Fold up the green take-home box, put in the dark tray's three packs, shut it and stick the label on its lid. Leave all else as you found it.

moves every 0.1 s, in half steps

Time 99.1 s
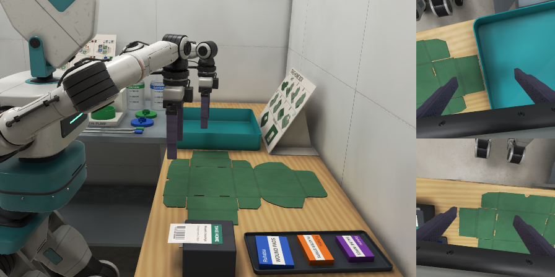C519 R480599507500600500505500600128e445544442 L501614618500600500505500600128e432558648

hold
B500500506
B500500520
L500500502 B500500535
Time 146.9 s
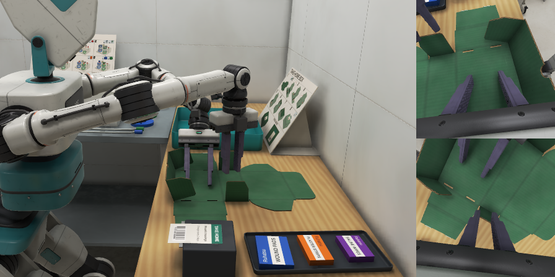C519 R519618516500600500592500540036e463557467 L497638533502579439400500497056e447570630

R501506496500566500540
R501504496500560500540
R502504498500538500540
R504504501500514500540
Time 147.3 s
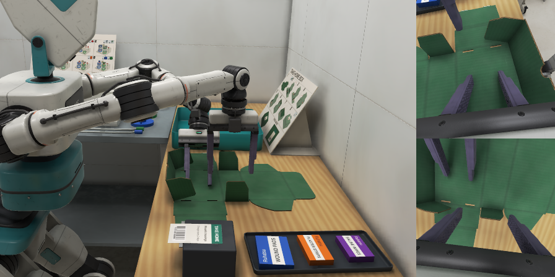C519 R519619515500600500600500506104e462556466 L497638533502579439400500497056e447570630

R502504500500502500522
hold
R504502499
hold
R502508498
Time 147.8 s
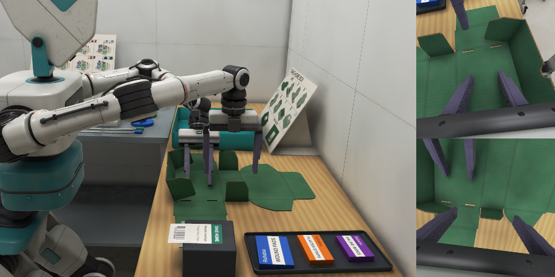C519 R519619515501600500600499505126e462556466 L497638533502579439400500497056e447570630

R501534494
R500560486500498502500
R498568484
R494560487
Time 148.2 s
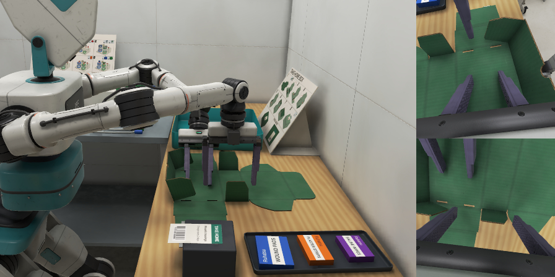C519 R518628513500600499600500506126e463560463 L497638533502579439400500497056e447570630

R485530492501500506500e500504486
R476498497500500512500
R470474498500500516500
R464466499499500522500
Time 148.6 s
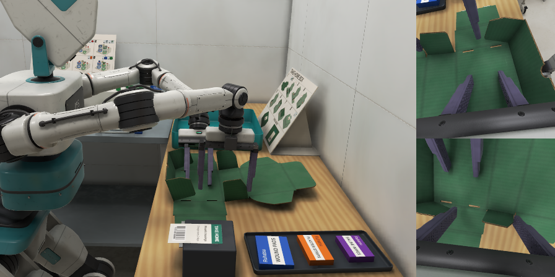C519 R514629512494600500600506505127e463560461 L496638533502579439400500498056e447570630

R458468498499498522500
R452474500498498516500
R448484497
R446496495499500504500
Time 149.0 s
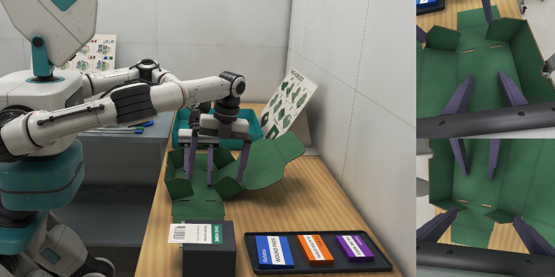C519 R506621512488599499599512505127e462556459 L496638533501579438400500498056e447570629

R448512495500500498500
R456522496499500492485
R470528496499500492500
R482528498500498498470
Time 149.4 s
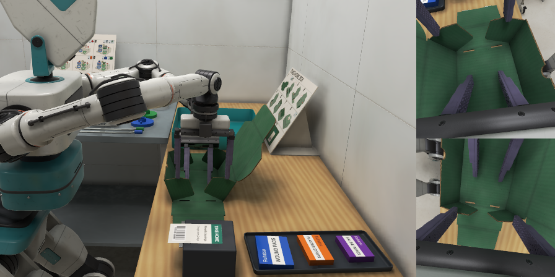C519 R499621511500600500600500505121e458552449 L496638533501579438400500498056e447571629

R492530499500498502500
R498530500500500502481
R496532499
R500528500499500504485
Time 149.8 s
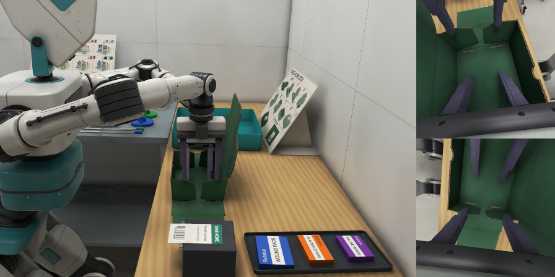C519 R498623511502600500600498506079e458552448 L496638533501579438400500498056e447571629

R500530500
R502526502499500504491
hold
R506524503502500502494
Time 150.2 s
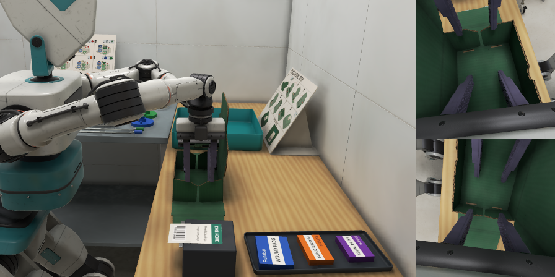C519 R497624512501600499600499506056e458553448 L496638533502579438400501498056e447571629

R505524505502500502500
R501522504
hold
hold
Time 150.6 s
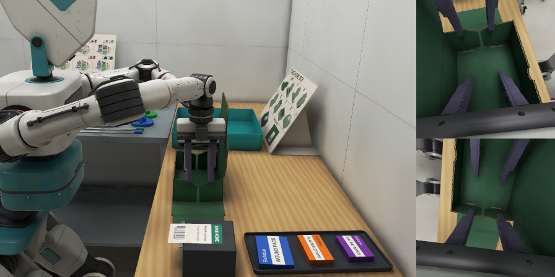C519 R498624512501600499600499506051e458553448 L496638533502579438400501498056e447571629

L497506504506504497497
L496476514509508491486
L491448539515520476500
L486434561523532463494
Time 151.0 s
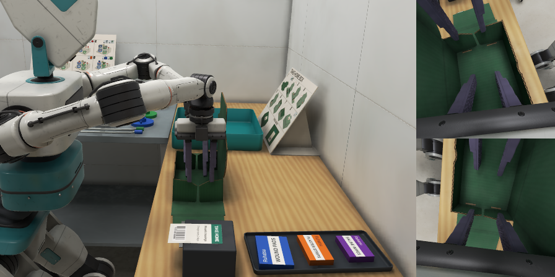C519 R498624512501600500600499506051e458553448 L494631539506583445401513509040e444565632

L484444560530538460500
L487458551533542462500
L488468541535544466500e480452499
L489472535534544468500e483454494
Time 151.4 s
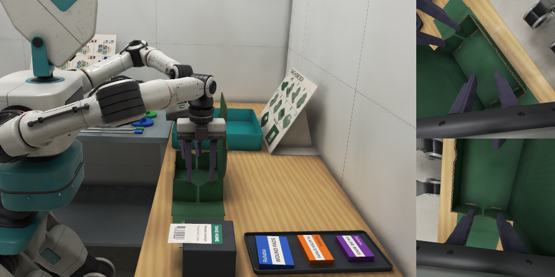C519 R498624512501600499600499506051e458553448 L491621549517592463417533545040e438554636

L492474531536544469500
L494476529536544469500
L492478529536546469500
L492480529536546469500
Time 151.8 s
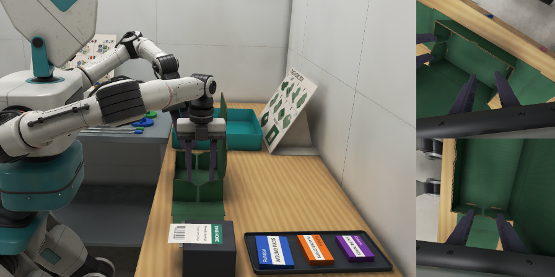C519 R498624512501600499600499506051e458553448 L488615556531593481447533578040e434546635

L494488531538544471500
L496500534540544475500e486476496
L496514534541544477500e491480495
L498526532541542481500e497488494
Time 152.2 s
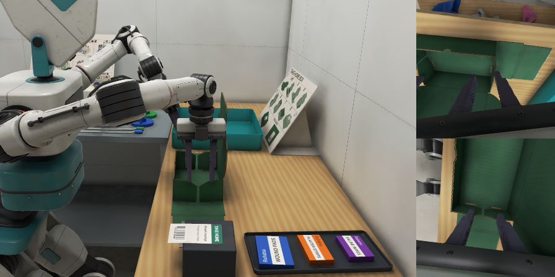C519 R498624512501600499600499506051e458553448 L487615562544590494479516596040e431541635

L507538525532532486500
L520548519521520491500
L531560510
L538566505502502500500
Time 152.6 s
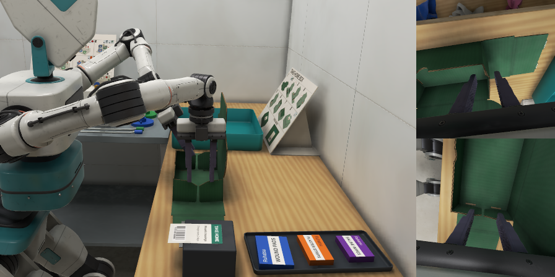C519 R498624512501600499600499506051e458553448 L491627566550586502496500600040e434544633

L540568501
L536564501500500500460
L524540501
hold
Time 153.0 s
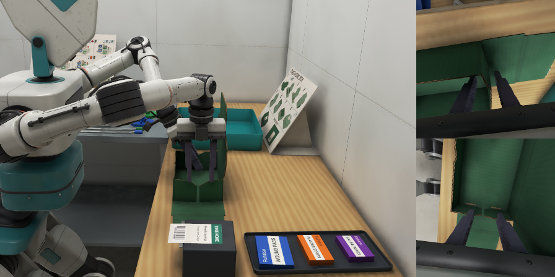C519 R498624512501600499600499506051e458553448 L497637566550586502496500600040e440551630

hold
hold
hold
hold
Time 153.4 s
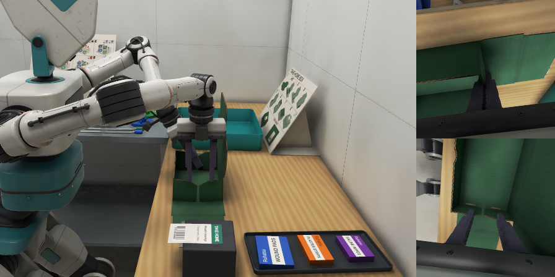C519 R498624512501600500600499506051e458553448 L497637567551586502496500600003e439550631

hold
hold
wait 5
R494486497504484501484
R489454490508470497500e480482465
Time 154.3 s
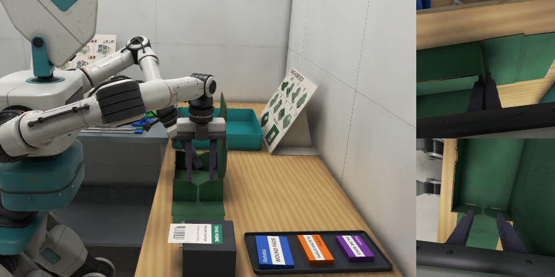C519 R497623512501600501599499510050e458552447 L497637567551586502496500600002e439550631

R487444478511466491500e471480446
R488454466512468487500
R491466458512470487500
R492468457512468487500
